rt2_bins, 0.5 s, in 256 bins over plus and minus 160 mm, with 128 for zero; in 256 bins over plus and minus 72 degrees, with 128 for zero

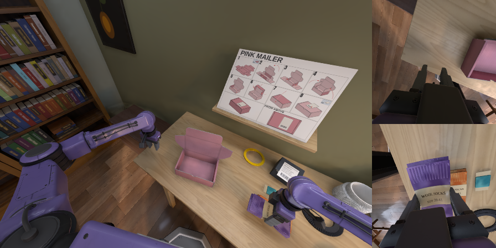R 317 -306 120, -13 8 -99, 91 -38 -15, 71. L 501 291 155, 0 0 -100, -12 -99 0, 35. Base. Camera 130 17 768, 68 16 -71, 22 -98 0

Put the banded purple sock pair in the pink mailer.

0 185 198 148 126 125 137 64 128 128 128 128 128 128 161 128 128 128
